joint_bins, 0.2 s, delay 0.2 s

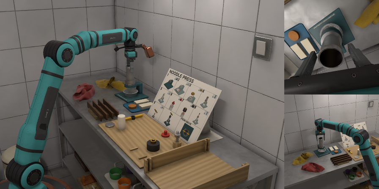R joints -34 23 71 0 87 38, 745 458 196, 0 0 -100, 8 100 0, 76. Camera 171 -1348 767, 32 87 -37, 94 -34 0

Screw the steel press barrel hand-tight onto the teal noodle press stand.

129 128 128 130 128 44 177
